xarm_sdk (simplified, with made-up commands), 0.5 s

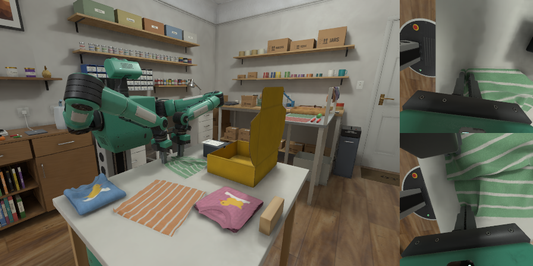R 378 13 14, 1 11 -99, 100 1 1, 2. L 372 140 14, 0 -5 -100, 100 0 0, 10. Base. Camera 1094 -590 401, -60 76 -25, 78 62 0
right.set_servo_cartesian([378.0, 13.1, 14.1, 179.3, -6.3, 90.6])
right.set_gripper_position(13)
left.set_servo_cartesian([371.8, 140.3, 13.7, -179.8, 3.1, 90.1])
left.set_gripper_position(81)
base.move(0.0, 0.0, 0.0)

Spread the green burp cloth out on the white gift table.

right.set_servo_cartesian([377.6, 12.7, 11.4, 179.5, -6.4, 90.5])
right.set_gripper_position(7)
left.set_servo_cartesian([371.7, 139.9, 11.9, -179.2, 3.1, 90.1])
left.set_gripper_position(58)
base.move(-0.1, 0.1, 0.0)
